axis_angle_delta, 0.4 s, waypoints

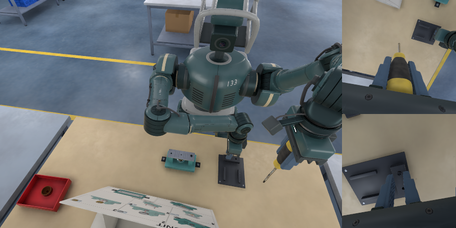R 279 101 48, 0 -1 -100, -100 2 0, 17. L 479 159 380, -1 0 -100, -100 -5 1, 29. Base. Camera 758 -59 790, -66 -13 -74, -18 98 -1

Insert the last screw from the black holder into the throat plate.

right position: -0.1 0.0 -1.8; rotation: 0.20 -0.11 0.97 1.5
left position: 0.0 0.0 0.0; gripper: 0.0
